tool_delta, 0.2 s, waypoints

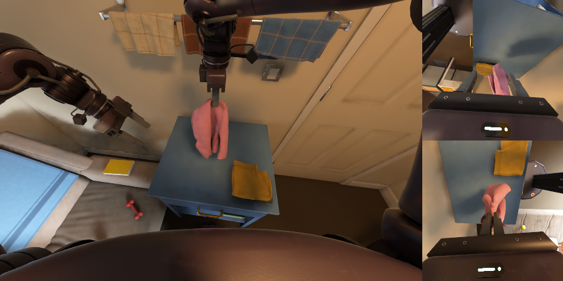R 14 292 378, 0 100 1, -2 1 -100, 4. L -229 364 302, 54 84 0, -2 1 100, 70. Base. Camera 704, 0 80 60, 100 0 0

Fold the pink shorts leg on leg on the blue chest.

R500500500500500500496 L488511498499493500500 B500500500
